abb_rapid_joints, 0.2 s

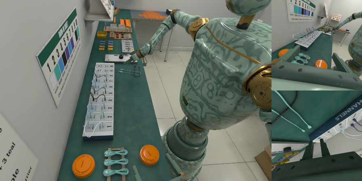R joints 52 90 -94 114 3 -40 -44, 409 -507 103, 72 -19 -66, 44 87 23, 23. L joints 3 52 4 94 157 -92 123, 408 312 227, 22 -95 -21, -97 -23 -1, 110. Torso joints 382. Base. Camera 532 495 717, -17 -73 -66, -99 15 9
T_ROB_R: MoveAbsJ [52.2,90.4,-94.1,113.6,2.7,-40.2,-44.5], vmax, fine, tool0;
T_ROB_R: g_MoveTo 23.0;
T_ROB_L: MoveAbsJ [2.7,52.2,4.2,93.8,156.9,-92.4,123.2], vmax, fine, tool0;
T_ROB_L: g_MoveTo 110.0;
Set_torso [381.9];
Set_base [0.0,0.0,0.0];

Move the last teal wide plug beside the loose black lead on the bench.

T_ROB_R: MoveAbsJ [48.9,84.2,-96.0,106.9,-5.3,-43.6,-46.9], vmax, fine, tool0;
